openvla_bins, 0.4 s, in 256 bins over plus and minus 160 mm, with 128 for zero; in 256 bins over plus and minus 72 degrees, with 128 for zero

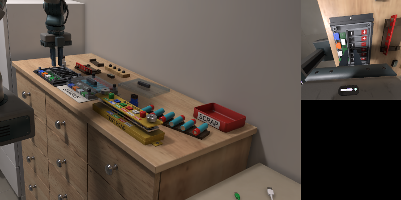R -379 -151 1351, -7 93 36, 78 -17 60, 16. Base. Camera 1336, 7 -93 -36

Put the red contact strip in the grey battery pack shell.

169 109 174 128 128 128 50 128 128 128
